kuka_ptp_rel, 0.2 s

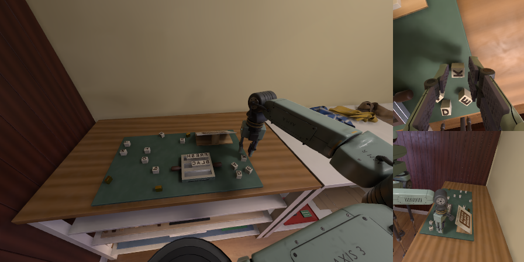R joints 87 110 -88 101 -70 88 32, 637 -285 67, 0 0 -100, -32 -95 0, 31. Torso joints 593. Base. Camera 241 -10 515, 78 -9 -62, -11 -99 0

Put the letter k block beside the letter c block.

PTP_REL {A1 -0.06, A2 -0.79, A3 -1.12, A4 0.73, A5 -1.07, A6 -1.16, A7 0.93}
